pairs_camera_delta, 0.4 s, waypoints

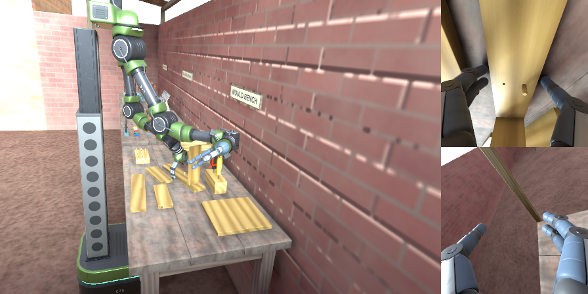R -78 54 1057, -72 44 -54, -49 22 84, 94, tips 0 -56 145, 12 55 147, -12 55 146. L -241 171 1733, 1 99 17, 80 -11 59, 90, tips 0 54 145, 12 -52 146, -12 -52 147. Base. Camera 745, 8 -95 -31

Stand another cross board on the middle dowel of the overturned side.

R: position x=+0 y=+0 z=+0 thumb thumb_x=+0 thumb_y=+1 thumb_z=+0 index index_x=+0 index_y=+0 index_z=+0 middle middle_x=+0 middle_y=+0 middle_z=+0 | L: position x=-3 y=-21 z=-5 rotation rx=+0.5 ry=+0.2 rz=-0.4 grip=+1 thumb thumb_x=+0 thumb_y=+0 thumb_z=+0 index index_x=+0 index_y=-1 index_z=+0 middle middle_x=+0 middle_y=-1 middle_z=+0 | base forward=+0 left=+0 turn_left=+0.0
